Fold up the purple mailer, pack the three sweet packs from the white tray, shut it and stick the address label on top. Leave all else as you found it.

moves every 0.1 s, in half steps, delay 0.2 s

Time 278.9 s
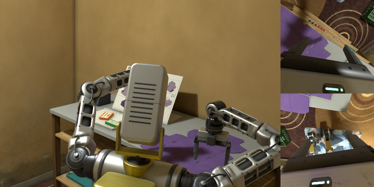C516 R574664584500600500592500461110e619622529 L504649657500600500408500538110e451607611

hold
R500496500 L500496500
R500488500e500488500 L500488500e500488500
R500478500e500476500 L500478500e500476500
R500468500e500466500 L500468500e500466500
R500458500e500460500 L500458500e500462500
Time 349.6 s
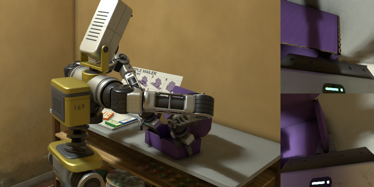C516 R565689656539587530561500420009e560605579 L529689701538588529439500579009e475598733

R500502500
hold
R492482494500500502500 L494494498502500498500
R476446485498498506500 L484480492502500500500
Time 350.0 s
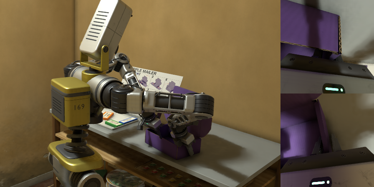C516 R565689656539587530561501420026e560605579 L529689701538588529439500579026e475598733

R467418477494498510500 L476458485498500504500
R463412475492500510500 L476440483496498506500
R471432481494500508500 L477434481494500508500
R486470490 L477432481494500508500
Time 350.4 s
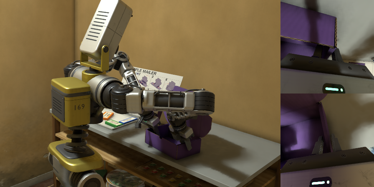C516 R559676652534590528561501421026e558596573 L526682699536589528439500579026e473592734

R498494502498500502474 L482448485496500506500
R502502510 L492476494
R502512510 L504498498500500502474
R500524504 L512504494
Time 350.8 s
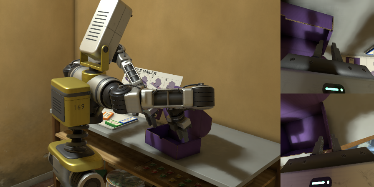C516 R556669651531591526561501421002e558594572 L521670695532591525439500579026e470584735

R500530500 L512512494
R500528500 L506524498
R500530500 L504530500
R502530498 L504530500
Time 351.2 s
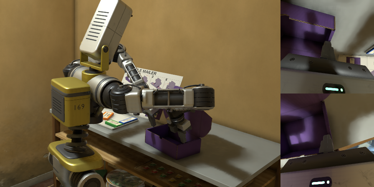C516 R556673652532591526561501421000e559596574 L523671695532591525439500579000e472586734

R502516498e500498502 L502532502
R502490498 L502532502
R506472490504516512500 L502518502
R519464477513546524500 L502494504
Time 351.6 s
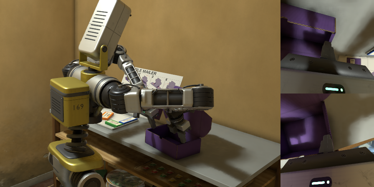C516 R556673652532591526561501421000e558594574 L523673694533591526439499579000e472587733

R527470467517568533510 L492478516492484500500e480480511
R529476467519578537507 L477474533484454496500
R527478471521580539508 L467482545478432495500
R527482473521580539500 L468490551474420495500
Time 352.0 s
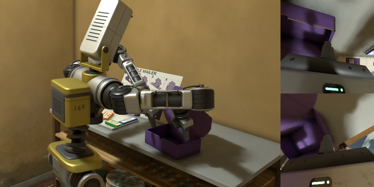C516 R561666646524594524525518405010e556595563 L522670697530592525431502573000e468585736

R529484471521580539503e481508457 L472494551474416495500
R529482471521580539500e479506457 L472496551474416495500
R533482479523580539500e479504459 L472496551474416495500
R538482491527578539500 L472496551474416495500
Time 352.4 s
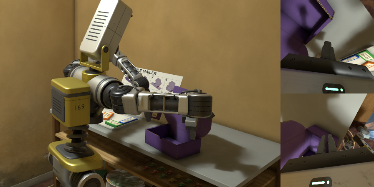C516 R567662640511595529458531415008e551597552 L515667708519596522403515518000e456587745

R548478511533576535500 L472496551476418495510
R557478534537572531500 L472498551478418493507e437508522
R563478548539568529503 L470500555480416489516e433506518
R564478554541566527503 L468502557484414488500
